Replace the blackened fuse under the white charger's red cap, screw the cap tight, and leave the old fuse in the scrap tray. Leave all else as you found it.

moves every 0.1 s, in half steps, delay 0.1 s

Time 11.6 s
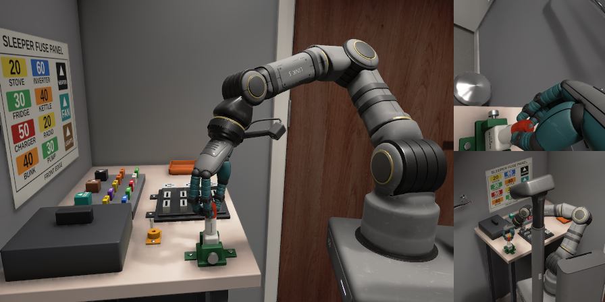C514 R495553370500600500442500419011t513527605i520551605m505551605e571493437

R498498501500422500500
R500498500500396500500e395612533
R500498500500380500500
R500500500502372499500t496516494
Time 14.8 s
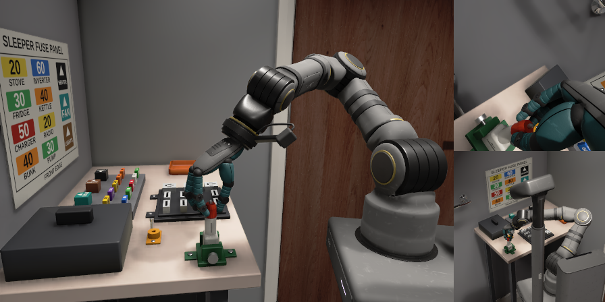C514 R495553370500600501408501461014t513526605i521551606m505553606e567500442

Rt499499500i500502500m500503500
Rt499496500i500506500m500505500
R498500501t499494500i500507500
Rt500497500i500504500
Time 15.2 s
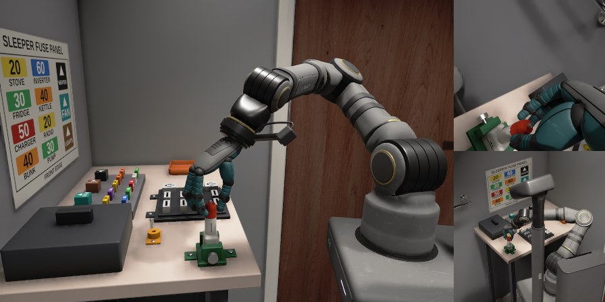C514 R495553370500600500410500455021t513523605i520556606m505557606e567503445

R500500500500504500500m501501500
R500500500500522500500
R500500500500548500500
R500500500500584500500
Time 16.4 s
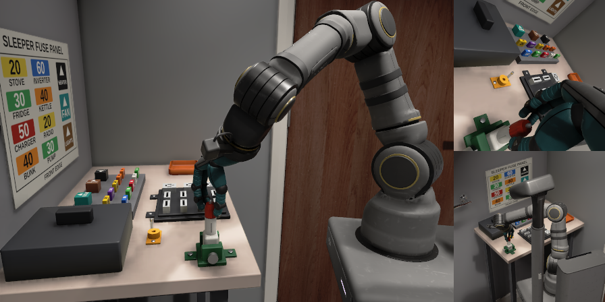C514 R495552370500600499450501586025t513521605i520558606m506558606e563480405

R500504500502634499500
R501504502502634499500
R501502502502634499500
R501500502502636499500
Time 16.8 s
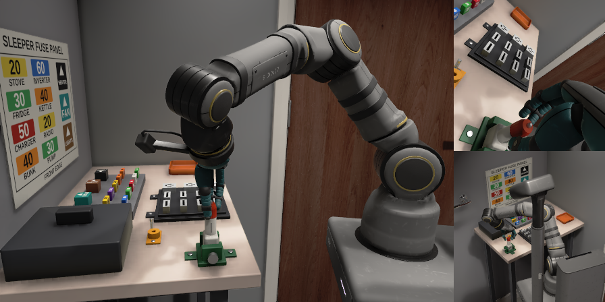C514 R495553370500600499529501596025t513521605i520558606m506558606e546489399

R500500503500636500500
R500500503500636500500e469534515
R500500503500634500500
R500500503500634500500e486526565
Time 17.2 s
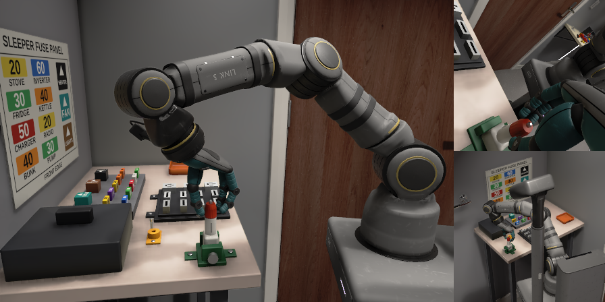C514 R495553370500600500590500543025t513521605i520558606m506558606e538497398

R500498503500636500500e494532599
R500498503500636500500
R500496503500638500500
R501496502498636501500
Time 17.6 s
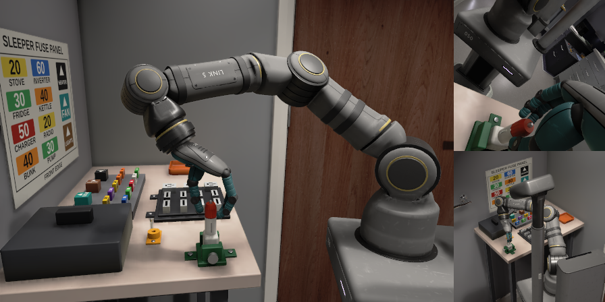C514 R495553370500600501593501462025t513521605i520558606m506558606e537502412

R501498502498636501500e569508616
R501498502498636501500e581508609
R500498500498636501500e590510598
R500498500498636501500e594506580
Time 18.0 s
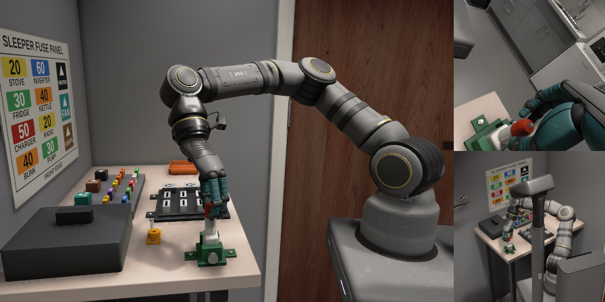C514 R495553370501600501534501406025t513521605i520558606m506558606e547503432

R502498499500636503500t500501500i500498500m500499500e600484550
R502496499498622501500t500506500i500494500m500494500
R502496499498598501500i500494500
R500500500498566501500t500505500i500493500m500494500
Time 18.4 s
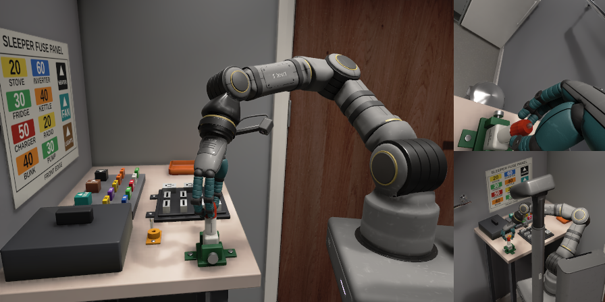C514 R495553370500600501457501410019t513524605i520555606m506555606e564501442

R500502500498536501500t500501500i500493500m500494500
Rt501502499i499498499m500498499
R498500501499500498500t501507498i499498498m500497498
R500500503500482500500t502511497i499497498m499496497
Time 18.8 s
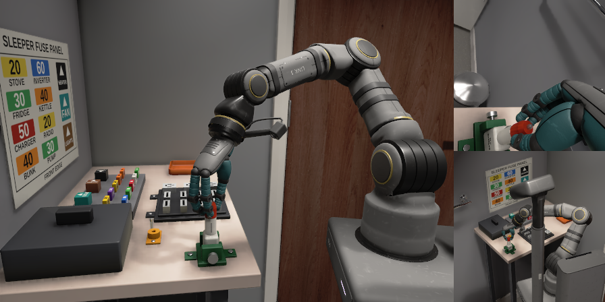C514 R495553370500600500438500422014t512525605i520551606m506552606e572493437

R498500501500460500500t502512496i499495498m499494497
R498500501500428500500t501511497
R498498501502398499500m500495498e397612542
R498498501502376499500
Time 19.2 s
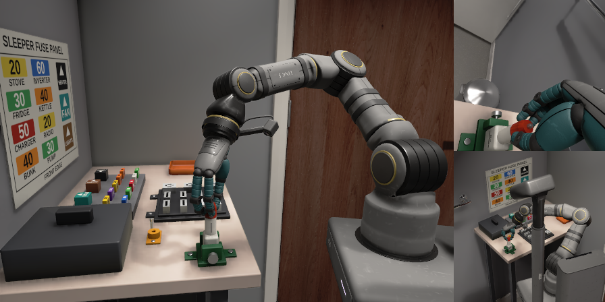C514 R495553370500600500462500407012t513526604i520551605m505552605e567499441

R498500501500366500500
R500500500500362500500e382574446
R500500500500362500500
R499500498502362499500
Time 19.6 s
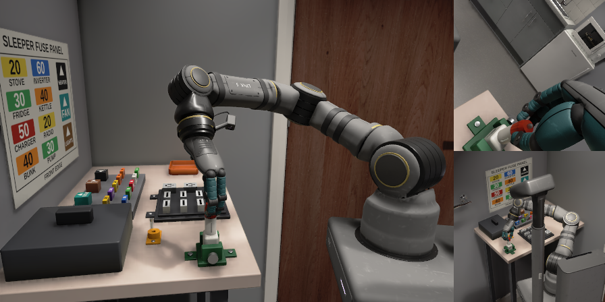C514 R495553370499600500541500409012t514526604i520551605m505552605e546517441

R499500498502364499500
R500500497502368499500e447476395
R500502497502374499500t498510497e484416385
R500500497502380499500e519370368
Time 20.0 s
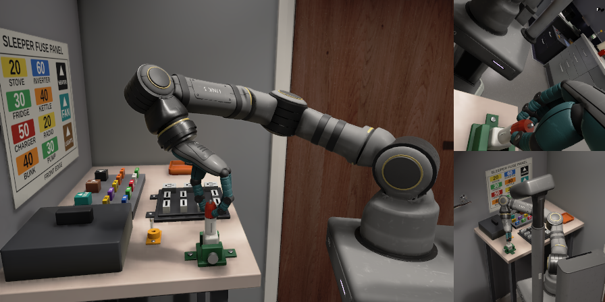C514 R495553370500600500594500467012t514526604i520551605m505551605e531520424

R500498500500382500500e541370360
R500496500498382501500e544404382
R501496502498378501500
R501496502500370500500
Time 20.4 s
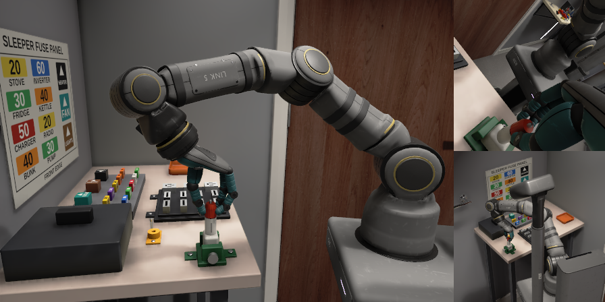C514 R495553370500600500593500538012t513526604i520551605m505551604e536500402

R500498500500366500500
R500498500501362502500
R500498500501362502500
R501496502501362502500
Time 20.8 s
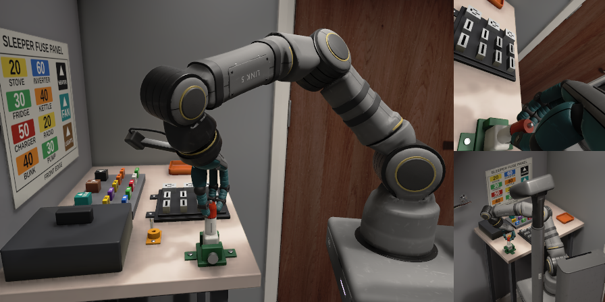C514 R495553370500600500536500593012t513526604i520551605m505551605e542493398

R501496502500362500500
R501496502500364500500
R501496502500376500500
R501500502501394502500e607460510
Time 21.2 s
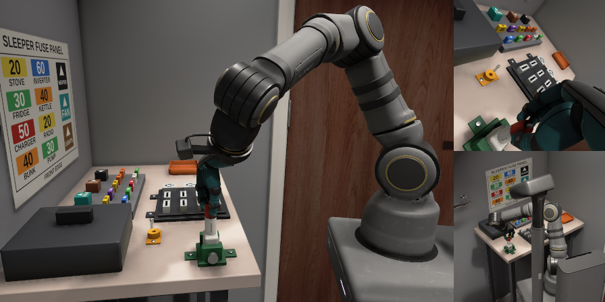C514 R495553370500600499456501590013t513526604i520551605m505552605e557483402

R501502502503404500500e564488549
R501502502500398500500
R501498502499382498500t498510497
R500496503497370500500
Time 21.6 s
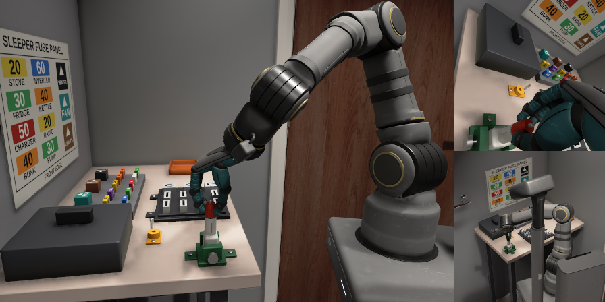C514 R495553370501600501412501547012t512527604i520551605m505552605e570479410

R500496503498366501500t498509498i499496499m500496499e497596660
R500498503498382504500t500504499i500498499m500498499
R500498503498406504500t501500500i500501500m500500499
R498498501498440501500t501499500i500501500m500501500
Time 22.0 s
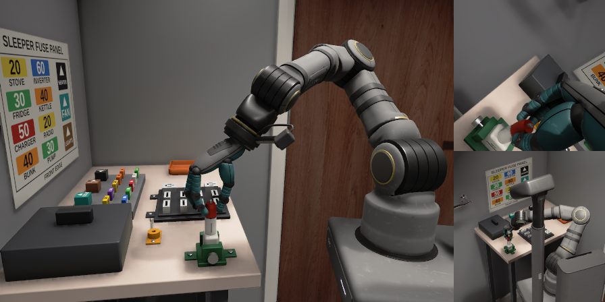C514 R495553370500600501404500473013t512526604i520551605m505553605e570494437

Rt500498500i500502500m500502500
Rt500498500i500502500m500502500
Rt500496500i500504500m500504500
hold
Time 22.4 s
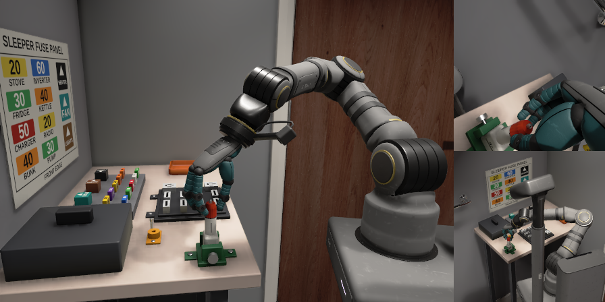C514 R495552370500600500411500455018t513524605i520554605m505555605e568502444

Rt500498500i500503500
R500500500500508500500m500501500
R500500500500530500500
R500500500500560500500
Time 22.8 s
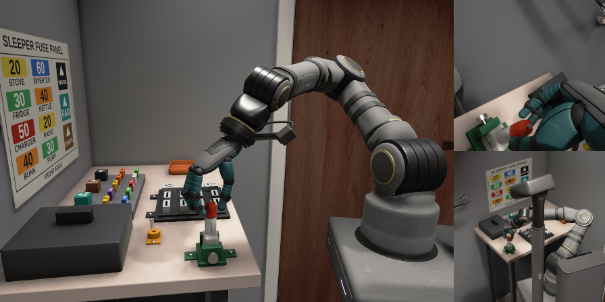C514 R495552370500600500409500458024t513521605i520557605m505558605e568502444

R501500502500594500500e521408404
R498500501500618500500
R498500501500632500500
R497500500501630502500e501426327
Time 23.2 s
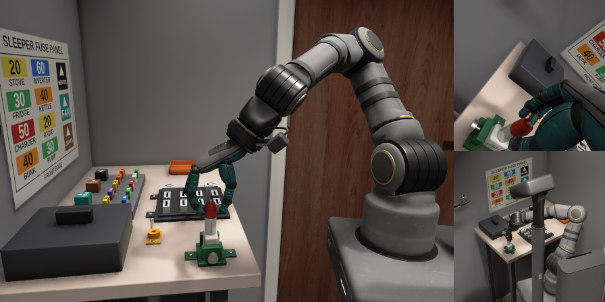C514 R495553370501600500401501513024t513521605i520558605m505558605e571488430

R500500500501616502500
R500494500500600503500e479482391
R498492501500596503500
R498496501500606500500
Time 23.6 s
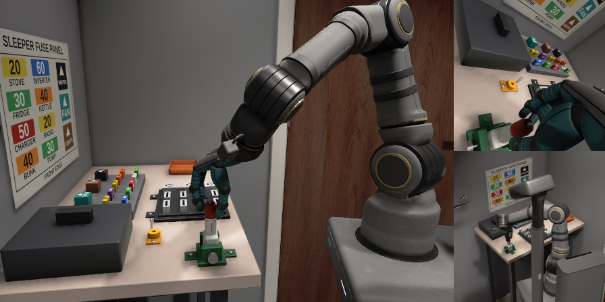C514 R495552370500600500433500574024t513521605i520558605m505558605e570478403

R498502501502622499500
R500504500502632499500
R501504502502634499500
R501502502502634499500
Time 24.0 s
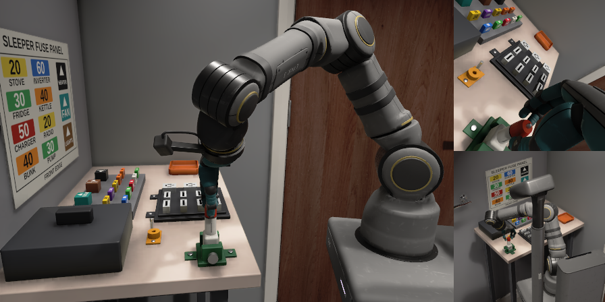C514 R495552370500600499501501600024t513521605i520558605m505558605e552485400

R500500503502636499500
R500500503502636499500
R500500503500636500500e462538513
R500500503501634502500
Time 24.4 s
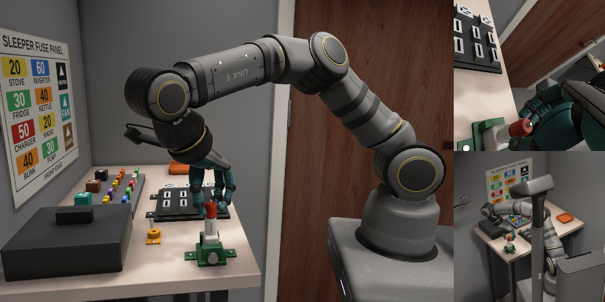C514 R495553370500600500575500567024t513521605i520558605m505558605e540495396

R500500503501636502500e483524555
R501500502500636500500e490530590
R501498502499636498500e501536619
R501496504499636498500e520532627
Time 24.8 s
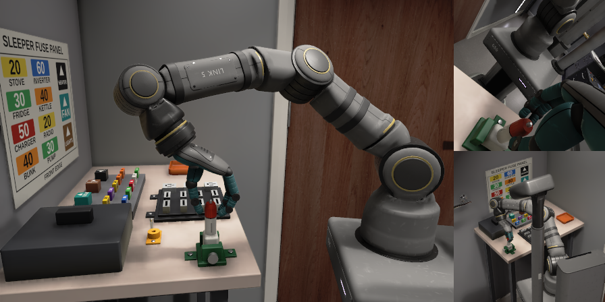C514 R495553370500600501600501490024t513521605i520558605m505558605e537499404

R500496503498636501500
R501496502498636501500e566506615
R501498502498636501500e578504609
R501498502498636501500e587508600
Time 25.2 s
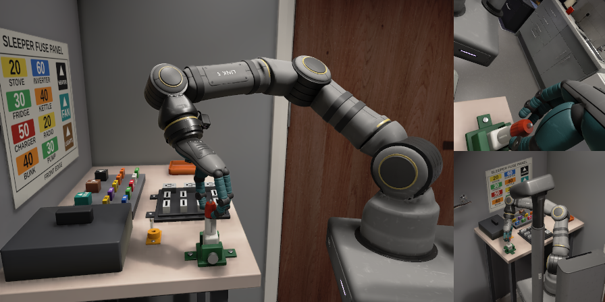C514 R495553370500600501560500420024t513521605i520558605m505558605e542503425

R500498500500636503500e592508586
R500498500500636503500e595496564
R500496500498630501500t500505500i500496500m500496500e598464527
R500498500498608501500t500506500i500495500m500495500
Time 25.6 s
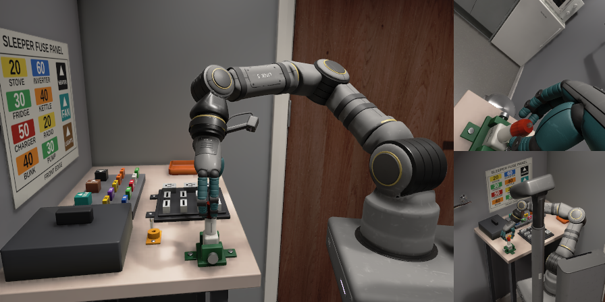C514 R495553370500600501481501402024t513521605i520557605m505558605e558504441

R502498499498580501500i500495500m500495500
R502500499498548501500t500505500i500495500m500495500
R500500500t501500500i500495500m500495500
Rt501501500i499498500m500499500
